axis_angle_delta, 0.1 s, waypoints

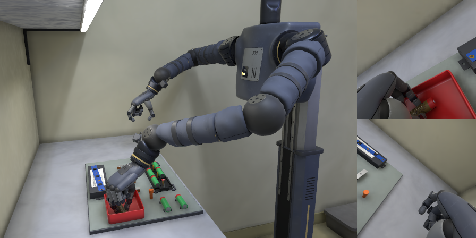R 460 -356 154, 0 0 -100, 100 -1 0, 37, tips 15 11 113, 15 83 114, 7 44 74, -10 40 66, -21 39 60. L 627 158 34, 0 0 -100, -99 -15 0, 5, tips 15 -33 124, 16 -61 126, 7 -45 63, -10 -43 56, -22 -42 51. Base. Camera 716 955 477, -30 -92 -23, -95 31 -1

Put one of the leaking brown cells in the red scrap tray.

right position: 0.1 0.1 0.0; rotation: 0.93 -0.37 -0.01 0.7; gripper: 3.7; thumb: 0.0 -0.1 0.0; index: 0.0 0.0 -0.1; middle: 0.0 0.0 0.0; ring: 0.0 0.0 -0.1; little: 0.1 0.0 -0.1
left position: 0.1 0.0 -0.1; gripper: 1.3; thumb: 0.0 0.6 0.0; index: -0.1 -0.6 0.0; middle: 0.0 0.0 0.1; ring: 0.0 0.1 0.2; little: 0.1 0.1 0.2
base: 0.0 0.0 0.1
